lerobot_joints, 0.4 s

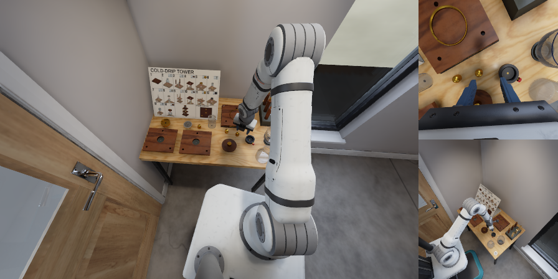R joints -17 46 116 -29 11 58, 542 127 87, 17 -4 -98, -21 -98 1, 49. Torso joints 548. Camera -11 169 844, 50 14 -86, 27 -96 0
{"j1.pos": -17.0, "j2.pos": 46.2, "j3.pos": 115.9, "j4.pos": -29.3, "j5.pos": 10.6, "j6.pos": 57.9, "grip.pos": 44, "t1.pos": 548.5}

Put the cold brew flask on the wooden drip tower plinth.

{"j1.pos": -7.4, "j2.pos": 36.2, "j3.pos": 124.9, "j4.pos": -3.3, "j5.pos": 15.4, "j6.pos": 6.8, "grip.pos": 60, "t1.pos": 548.4}
